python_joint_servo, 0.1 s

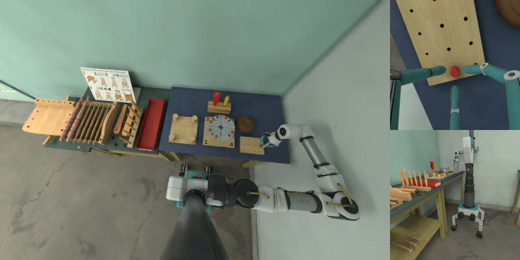R joints 86 95 -92 108 -92 82 -122, 365 -484 896, 0 0 -100, 71 -71 0, 37, tips 0 -25 199, 22 12 199, -22 12 199. Torso joints 353. Base. Camera 61 -6 1852, 36 4 -93, 11 -99 -1
arm.servo_j([1.508, 1.663, -1.612, 1.883, -1.612, 1.435, -2.133])
arm.gripper.move(0.037)
arm.move_thumb(0.000, -0.025, 0.199)
arm.move_index(0.022, 0.012, 0.199)
arm.move_middle(-0.022, 0.012, 0.199)
torso.move(0.353)
base.move(0.000, 0.000, 0.000)

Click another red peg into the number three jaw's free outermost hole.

arm.servo_j([1.499, 1.658, -1.622, 1.877, -1.618, 1.417, -2.133])
arm.gripper.move(0.034)
arm.move_thumb(0.000, -0.023, 0.199)
arm.move_index(0.020, 0.012, 0.199)
arm.move_middle(-0.020, 0.011, 0.199)
